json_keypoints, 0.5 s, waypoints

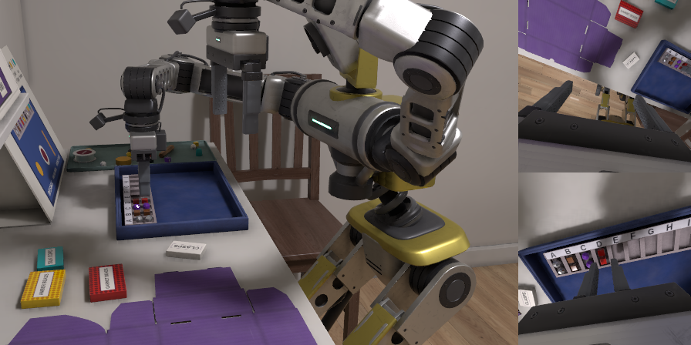R 442 -123 46, 0 0 -100, -18 -98 0, 23. L 379 205 263, 0 0 -100, 0 -100 0, 110. Base. Camera 674 960 456, -39 -86 -33, -92 40 2
{"right": {"points": [441.4, -122.3, 165.9, 445.7, -101.6, 45.8, 437.9, -144.0, 46.0]}, "left": {"points": [378.5, 205.2, 382.9, 378.6, 140.2, 262.9, 378.5, 270.2, 262.9]}, "base": [0.0, 0.0, 0.000]}

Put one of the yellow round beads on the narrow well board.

{"right": {"points": [421.8, -308.7, 187.1, 436.6, -293.1, 67.0, 408.0, -326.3, 67.2]}, "left": {"points": [378.4, 205.3, 383.2, 378.4, 140.2, 263.2, 378.4, 270.2, 263.1]}, "base": [-0.2, 0.0, 0.000]}
